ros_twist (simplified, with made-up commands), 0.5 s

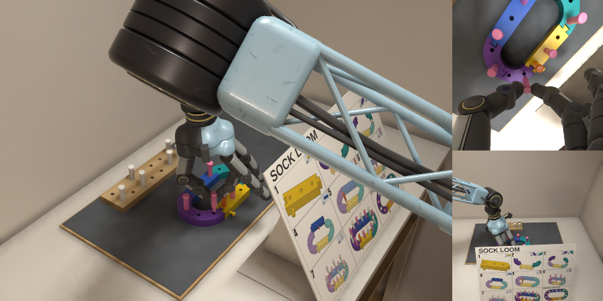R 702 -172 98, -10 -8 -99, -78 -61 13, 9, tips 0 -18 175, 30 95 176, 0 14 177, -30 105 172. Base. Camera 205 522 823, 45 -67 -59, -82 -57 2

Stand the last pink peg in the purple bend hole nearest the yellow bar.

twist: {linear: {x: 0.005, y: -0.006, z: -0.019}, angular: {x: 0.03, y: -0.02, z: 0.00}}
gripper: {position: 0.000}
thumb: {thumb_x: 0.000, thumb_y: 0.000, thumb_z: 0.000}
index: {index_x: 0.000, index_y: 0.000, index_z: 0.000}
middle: {middle_x: 0.000, middle_y: 0.000, middle_z: 0.000}
ring: {ring_x: 0.000, ring_y: 0.000, ring_z: 0.000}
cmd_vel: {linear: {x: 0.000, y: 0.000}, angular: {z: 0.000}}
